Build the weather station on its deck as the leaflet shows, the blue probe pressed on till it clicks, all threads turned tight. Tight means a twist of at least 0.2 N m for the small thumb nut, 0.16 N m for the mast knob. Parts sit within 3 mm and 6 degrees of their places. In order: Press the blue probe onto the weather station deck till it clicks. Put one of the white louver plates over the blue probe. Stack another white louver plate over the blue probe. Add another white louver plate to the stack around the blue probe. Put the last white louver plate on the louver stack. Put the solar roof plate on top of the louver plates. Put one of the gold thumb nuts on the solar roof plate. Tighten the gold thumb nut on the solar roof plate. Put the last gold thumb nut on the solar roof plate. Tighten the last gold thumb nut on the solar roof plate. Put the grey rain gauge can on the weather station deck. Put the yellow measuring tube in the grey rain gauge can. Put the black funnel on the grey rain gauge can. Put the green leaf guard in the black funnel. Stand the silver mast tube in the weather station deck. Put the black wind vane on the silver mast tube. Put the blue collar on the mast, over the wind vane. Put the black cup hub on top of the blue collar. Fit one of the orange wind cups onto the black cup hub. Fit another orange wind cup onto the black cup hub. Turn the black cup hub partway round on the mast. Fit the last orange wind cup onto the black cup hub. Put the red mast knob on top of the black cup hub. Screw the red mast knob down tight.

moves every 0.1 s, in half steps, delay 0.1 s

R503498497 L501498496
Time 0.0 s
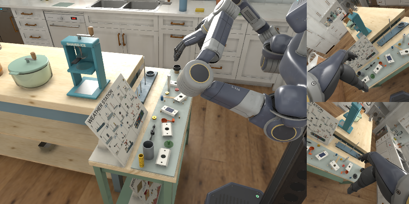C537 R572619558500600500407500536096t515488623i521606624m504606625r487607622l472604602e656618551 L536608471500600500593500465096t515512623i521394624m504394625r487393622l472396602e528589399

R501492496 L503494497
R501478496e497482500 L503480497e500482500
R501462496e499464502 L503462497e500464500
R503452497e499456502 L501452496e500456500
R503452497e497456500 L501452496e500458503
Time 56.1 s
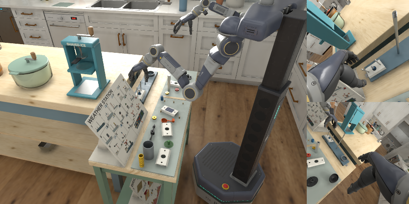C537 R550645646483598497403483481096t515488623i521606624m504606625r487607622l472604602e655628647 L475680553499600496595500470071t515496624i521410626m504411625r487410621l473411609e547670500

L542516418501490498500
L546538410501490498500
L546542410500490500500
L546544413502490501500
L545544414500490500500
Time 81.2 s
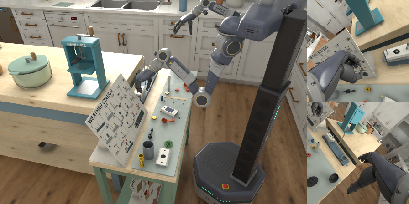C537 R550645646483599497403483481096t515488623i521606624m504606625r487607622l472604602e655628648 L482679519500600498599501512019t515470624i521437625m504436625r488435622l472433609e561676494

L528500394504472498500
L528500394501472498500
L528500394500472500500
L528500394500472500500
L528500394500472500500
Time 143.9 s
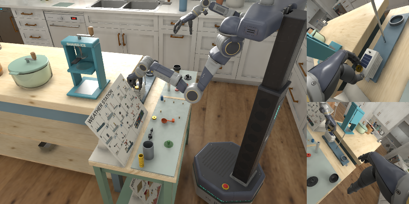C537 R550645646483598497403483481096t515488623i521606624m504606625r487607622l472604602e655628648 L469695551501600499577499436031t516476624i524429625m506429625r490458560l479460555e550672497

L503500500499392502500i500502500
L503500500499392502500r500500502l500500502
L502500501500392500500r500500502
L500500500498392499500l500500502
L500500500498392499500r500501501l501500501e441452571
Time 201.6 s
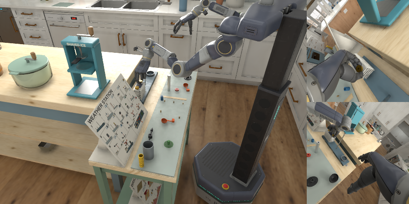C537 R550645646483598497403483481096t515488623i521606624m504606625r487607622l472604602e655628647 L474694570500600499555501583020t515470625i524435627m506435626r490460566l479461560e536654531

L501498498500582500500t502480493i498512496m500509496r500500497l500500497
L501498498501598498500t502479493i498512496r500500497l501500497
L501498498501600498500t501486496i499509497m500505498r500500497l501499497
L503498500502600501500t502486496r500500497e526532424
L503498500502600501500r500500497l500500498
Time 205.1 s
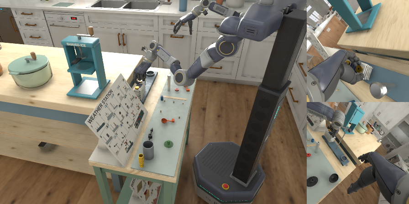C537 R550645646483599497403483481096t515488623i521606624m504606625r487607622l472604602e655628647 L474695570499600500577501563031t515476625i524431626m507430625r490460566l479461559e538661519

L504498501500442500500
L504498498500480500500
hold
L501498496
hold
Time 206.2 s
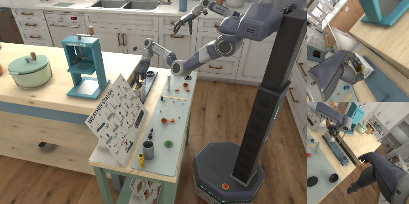C537 R550645646483598497403483481096t515488623i521606624m504606625r487607622l472604602e655628647 L474694570500600499550501586031t515476625i524431626m507430625r490460566l478461560e536653531

Lt500494500i500507500m500508501
L501500498500502500500m500510501
L501500498500510500500t500494500i500507500m500505500
L501498498500522500500t500495500i500505500m500500499
L501498498500552500500t500497499i499504499m500505498
L503500497500582500500t500490497i498507498m499509497r500500498l500500498e516548427
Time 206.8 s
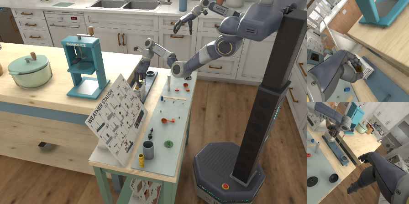C537 R550645646483598497403483481096t515488623i521606624m504606625r487607622l472604602e655628648 L474694570500600499557501582020t515471625i524437626m507435626r490460566l478461560e536655529

L503500497500598500500t501486496i498508497m499511497r500500497l501500497
L504498498500600500500t500485495
L505498497500600500500t500483495i499508497r500500497l501499497
L503498497501600498500t500481494i499509497m500510496r500500497e523524430
L503498497501600498500i498510496m500511495l500500498
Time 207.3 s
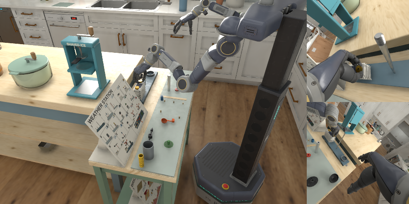C537 R550645646483598497403483481096t515488623i521606624m504606625r487607622l472604602e655628647 L474695570500600499600500509017t517470624i524438626m506437626r490460563l479460556e543667509

L503498497502600501500t499481493r500500497l500500498
L501498496502600501500l500500498
L500498497501600498500e468476464
L498498496501600498500i499510497r500499498l500499498
L498498496501600498500
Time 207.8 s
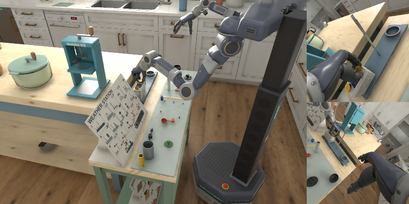C537 R550645646483598497403483481096t515488623i521606624m504606625r487607622l472604602e655628647 L474695570500600499566500425016t516470624i523439625m506437626r490460559l479460553e542667496

L497498497501600498500
L497496497501592498500i498509497r499499499l500499499
L498496499501558498500
hold
L498496499t498481493m500510496r500498499
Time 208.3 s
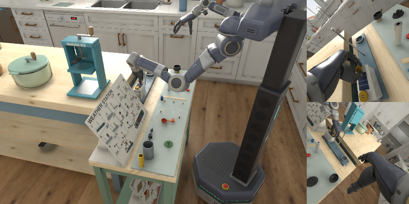C537 R550645646483598497403483481096t515488623i521606624m504606625r487607622l472604602e655628647 L474695569500600500490500400016t516470624i524439625m506438625r490459557l478458551e528655497

hold
Lt499485495i499506498m500507497r500499500
L498496499500498500500t500495499i500502499m499503499r500501500
L498496499500496500500t500501500i500499500m499499500
L498496499500488500500t500502500i500498500m500498500r500501500
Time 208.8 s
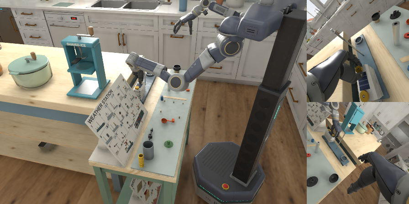C537 R550645646483598497403483481096t515488623i521606624m504606625r487607622l472604602e655628647 L474695569500600500489500401017t516471624i524439625m507437626r490457556l478458551e528655497

L498498499500474500500t500503500i500497500m500497500
L500498497500444500500t500503500i500496500m500496500
L503498497498416499500t499505500i500494500m500495500r500501502l500502504
L504498498500404500500t499502500r500501506l500501503
L504498501502402501500r500501505l501502505
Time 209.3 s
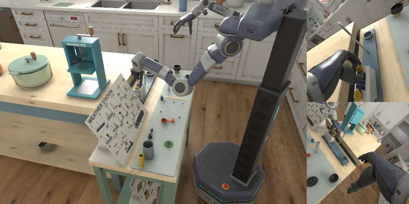C537 R550645646483599497403483481096t515488623i521606624m504606625r487607622l472604602e655628647 L474695569500600499529499404028t516475624i524433625m506432626r490459557l478459552e535662494

L503498503500400500500l500500503e534526519
L502500501500400500500r500500502l500500503
L502500501500402500500r500500502l500500502
L503500500500400500500r500500502
L503500500497400500500r500500502e477482560
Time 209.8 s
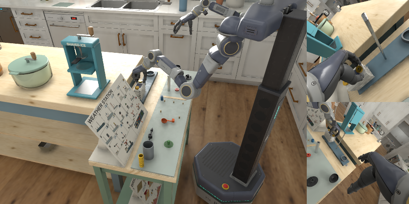C537 R550645646483599497403483481096t515488623i521606624m504606625r487607622l472604602e655628648 L474694570500600500594500466031t515476624i524431625m506430626r490460563l478460557e544669501

L501500498497400500500r500500502l501500501
L500500500498400499500r500500502
L502500501500400500500
L503498500500400500500l500501501
L503498500500408500500
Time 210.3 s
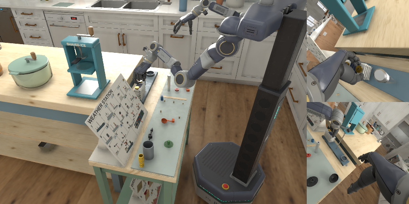C537 R550645646483599497403483481096t515488623i521606624m504606625r487607622l472604602e655628647 L474695570499600500583500556031t515476624i524431625m506430626r490460566l479460559e538661520

L503498500498442499500
hold
L503498497500498500500
hold
Lt500496500i500504500m500505500
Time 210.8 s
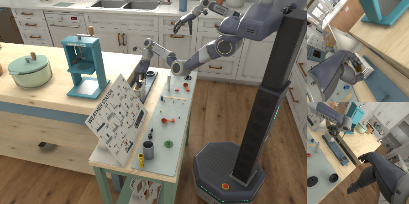C537 R550645646483598497403483481096t515488623i521606624m504606625r487607622l472604602e655628648 L474695570500600499550501587031t515476624i524431625m506430626r490460566l479461560e536653531

Lt500490500i500510500m500506500
L500500497500504500500i500505500m500506500
L500498497500510500500t500496500i500500499m500501499
L501498498500520500500t500498499i499503499m500503499
L501500498502552501500t501490497i499508499m500506498r500500498l500500498e506530453
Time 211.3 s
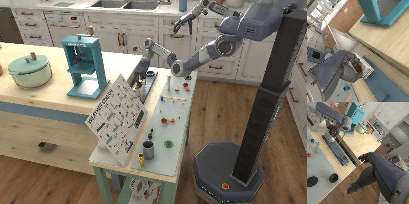C537 R550645646483598497403483481096t515488623i521606624m504606625r487607622l472604602e655628648 L474694570500600499553501585020t515470625i524435626m506435626r490460566l479461560e536654531

L501500496502584501500t501487496i499510498m500509497r500500497l501500497
L504498495500598500500i499507498r500500497
L503498497500600500500t500485495i499507498m499508497r500500497l501499497
L503498497500600500500t499483495i498508498m499509497r500500497e523532425
L503498497500598500500t499482494i498509497m499510496r500500497l500500498
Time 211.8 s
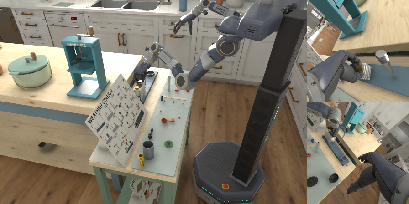C537 R550645646483598497403483481096t515488623i521606624m504606625r487607622l472604602e655628647 L474695570500600500596500527017t517469624i524438625m506436625r490460562l479461556e541665512

L500498497500598500500t499481494i498510497r500500497l500500498
L500498497500600500500l500500498
L500498497500600500500r500499497l500499498
L498498496501600498500e468478464
L498498496501600498500
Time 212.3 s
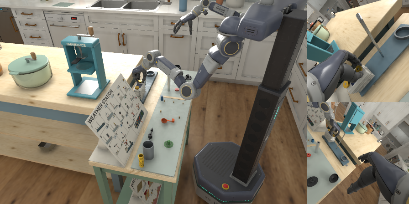C537 R550645646483598497403483481096t515488623i521606624m504606625r487607622l472604602e655628647 L474695570500600499579500439016t516468624i523438625m505436625r490460558l479460553e544668497

L497498497501600498500t498481493i499509497r499499499l500499499
L497498497501600498500
L498498499501592498500
L497496500503558500500r500498499
hold
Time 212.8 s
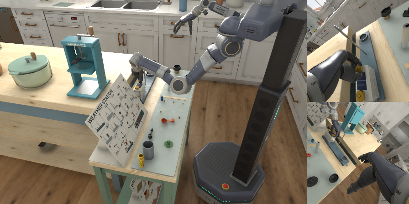C537 R550645646483598497403483481096t515488623i521606624m504606625r487607622l472604602e655628647 L474695569500600499499499400016t516469624i524439625m505437625r490458557l478459551e530656496

hold
hold
Lt499490497i499504499m500505498
L497498500498496499500t500501500i500501500m500501500
L497498500498488499500t500501500i500498500m500498500
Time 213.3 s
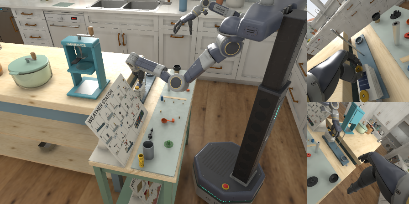C537 R550645646483598497403483481096t515488623i521606624m504606625r487607622l472604602e655628648 L474695569500600500490500401017t516470624i524439625m505437625r490457556l478459551e528655497

L498498499500474500500t500502500i500497500m500497500
L500498497500444500500t499503500i500496500m500496500
L503498497500416500500t499504500i500493500m500495500r500501502l500501502
L504498498500404500500i499494500r500500504l500501504
L504498501500402500500t499502500i499497500m501498500r500501504l500501503e543534505
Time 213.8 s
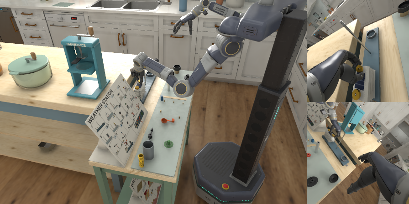C537 R550645646483599497403483481096t515488623i521606624m504606625r487607622l472604602e655628648 L474695569500600500538500408028t516475625i524432626m505431625r490458557l478459552e535662494

L503498503500400500500r500503504l501501505
L502500501500400500500r500502504
L502500501500400500500r500502504l501501504
L503500500499400502500r500500502l500500502
L501500498497400500500r500500502l500500501e477480560
